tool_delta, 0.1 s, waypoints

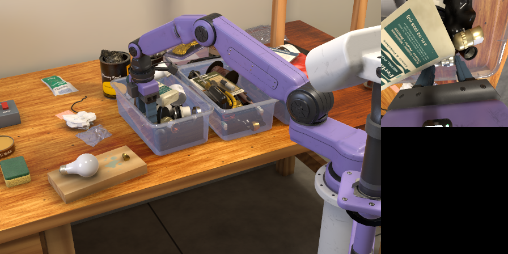R -142 780 1421, 3 100 8, 50 6 -86, 50. Camera 876, -1 50 86, 100 2 0

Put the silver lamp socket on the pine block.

R500500500500500500502
